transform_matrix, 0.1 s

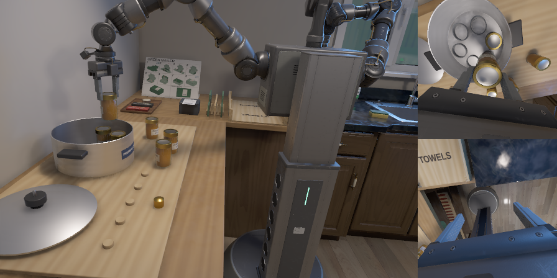R 352 -159 335, 0 0 -100, 0 -100 0, 110. L -102 777 256, 1 0 -100, 82 -57 1, 58. Base. Camera -1102 469 508, 93 -6 -37, -4 -100 7
right matrix: 1.000 0.000 0.001 0.352 0.000 -1.000 0.002 -0.159 0.001 -0.002 -1.000 0.335; gripper: 0.110
left matrix: 0.572 0.820 0.007 -0.102 0.820 -0.572 -0.003 0.777 0.001 0.008 -1.000 0.256; gripper: 0.058
base: 0.000 0.000 0.000

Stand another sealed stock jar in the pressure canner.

right matrix: 1.000 0.000 0.001 0.353 0.000 -1.000 0.002 -0.160 0.001 -0.002 -1.000 0.334
left matrix: 0.614 0.790 0.000 -0.161 0.790 -0.614 0.002 0.765 0.001 -0.001 -1.000 0.256; gripper: 0.046
